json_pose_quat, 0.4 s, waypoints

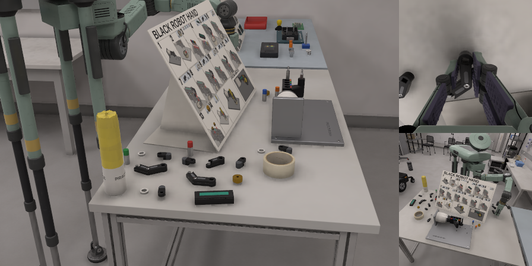R 716 -82 52, 0 0 -100, 44 -90 0, 21. Base. Camera -427 -1514 609, 51 74 -43, 82 -58 -2
{"arm": {"position": [0.716, -0.082, 0.052], "rotation": [0.000, -0.974, -0.227, -0.002], "gripper": 0.021}, "base": [0.000, 0.000, 0.000]}

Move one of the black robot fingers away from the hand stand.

{"arm": {"position": [0.781, -0.144, 0.064], "rotation": [0.003, -0.902, -0.431, -0.003], "gripper": 0.000}}
